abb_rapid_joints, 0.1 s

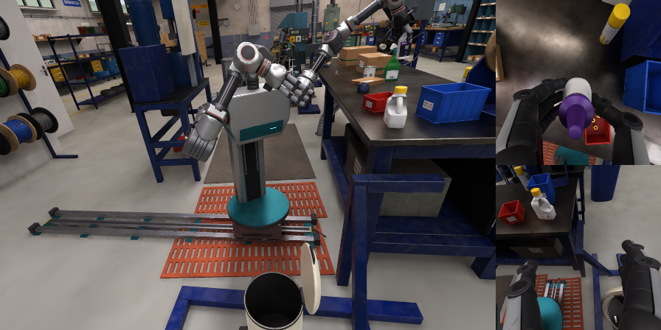R joints 87 25 -34 122 87 -89 122, 508 -17 1114, 35 75 -56, 89 -45 -4, 126, tips 0 -75 145, 23 74 147, 0 74 147, -23 74 147. L joints 17 135 -15 44 -72 99 -72, 255 818 1204, 14 44 -89, 95 -31 0, 35, tips 0 25 144, 23 -24 146, 0 -27 147, -23 -25 146. Torso joints 445. Base. Camera 1242 -547 1327, -81 32 -49, 41 91 -8
T_ROB_R: MoveAbsJ [86.9,24.5,-34.5,121.8,87.3,-89.4,122.4], vmax, fine, tool0;
T_ROB_R: g_MoveTo 126.1;
T_ROB_R: Set_thumb [0.0,-75.3,145.1];
T_ROB_R: Set_index [23.0,73.6,146.7];
T_ROB_R: Set_middle [0.0,73.6,146.7];
T_ROB_R: Set_ring [-23.0,73.6,146.7];
T_ROB_L: MoveAbsJ [17.5,135.1,-14.5,43.7,-72.3,98.7,-72.1], vmax, fine, tool0;
T_ROB_L: g_MoveTo 34.7;
T_ROB_L: Set_thumb [0.0,25.0,143.9];
T_ROB_L: Set_index [23.0,-24.4,146.2];
T_ROB_L: Set_middle [0.0,-27.5,146.7];
T_ROB_L: Set_ring [-23.0,-25.3,146.1];
Set_torso [445.4];
Set_base [0.0,0.0,0.0];

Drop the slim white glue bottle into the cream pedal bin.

T_ROB_R: MoveAbsJ [86.7,24.7,-34.4,121.7,87.4,-89.3,122.1], vmax, fine, tool0;
T_ROB_L: MoveAbsJ [17.3,135.3,-14.4,43.8,-72.3,98.7,-72.0], vmax, fine, tool0;
T_ROB_L: g_MoveTo 20.3;
T_ROB_L: Set_thumb [0.0,-4.0,131.2];
T_ROB_L: Set_index [23.0,-8.8,141.9];
T_ROB_L: Set_middle [0.0,-6.6,140.5];
T_ROB_L: Set_ring [-23.0,-8.4,141.1];
Set_base [-2.2,-5.3,-4.1];
